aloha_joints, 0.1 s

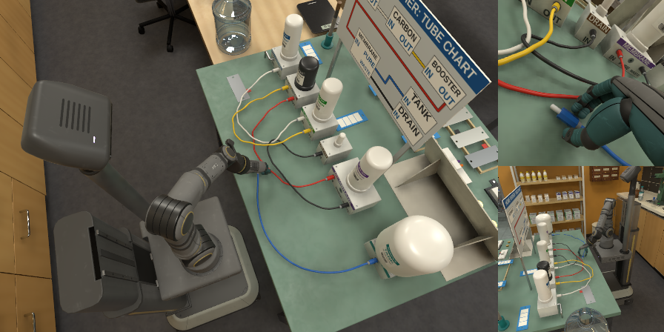R joints -16 -6 35 137 -52 41 115, 344 204 13, 9 12 -99, 92 -38 4, 23, tips 13 22 104, 20 57 105, 6 57 105. Torso joints 390. Base. Camera 162 -207 1043, 14 39 -91, 94 -34 0
[-0.272, -0.105, 0.614, 2.383, -0.911, 0.721, 1.999, 0.29, 0.013, 0.022, 0.104, 0.020, 0.057, 0.105, 0.006, 0.057, 0.105, 0.390, 0.000, 0.000, 0.000]

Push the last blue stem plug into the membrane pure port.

[-0.272, -0.103, 0.614, 2.383, -0.913, 0.721, 2.000, 0.19, 0.013, 0.026, 0.103, 0.020, 0.056, 0.105, 0.006, 0.056, 0.104, 0.390, 0.000, 0.000, 0.000]
